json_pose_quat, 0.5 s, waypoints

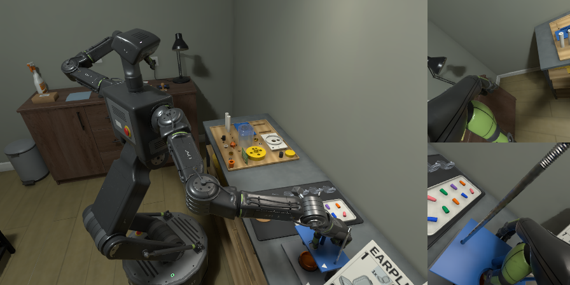R 207 -772 106, 1 -1 -100, 87 -49 1, 60, tips 16 7 124, 24 82 126, 6 81 125, -10 43 56, -22 42 50. L 312 482 386, 0 0 -100, -100 0 0, 96, tips 15 12 123, 21 -106 124, 4 -106 125, -13 -107 122, -28 -104 102. Base. Camera -376 -891 815, 56 62 -55, 73 -68 -3
{"right": {"position": [0.207, -0.772, 0.106], "rotation": [0.006, 0.863, 0.506, 0.001], "gripper": 0.060, "thumb": [0.016, 0.007, 0.124], "index": [0.024, 0.082, 0.126], "middle": [0.006, 0.081, 0.125], "ring": [-0.010, 0.043, 0.056], "little": [-0.022, 0.042, 0.050]}, "left": {"position": [0.312, 0.482, 0.386], "rotation": [0.000, -0.707, 0.707, 0.000], "gripper": 0.096, "thumb": [0.015, 0.012, 0.123], "index": [0.021, -0.106, 0.124], "middle": [0.004, -0.106, 0.125], "ring": [-0.013, -0.107, 0.122], "little": [-0.028, -0.104, 0.102]}, "base": [0.000, 0.000, 0.000]}

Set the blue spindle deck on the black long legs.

{"right": {"rotation": [0.005, 0.863, 0.505, 0.001], "gripper": 0.073, "thumb": [0.015, -0.001, 0.124], "index": [0.024, 0.091, 0.126], "middle": [0.006, 0.091, 0.125], "ring": [-0.010, 0.042, 0.058], "little": [-0.022, 0.041, 0.052]}}
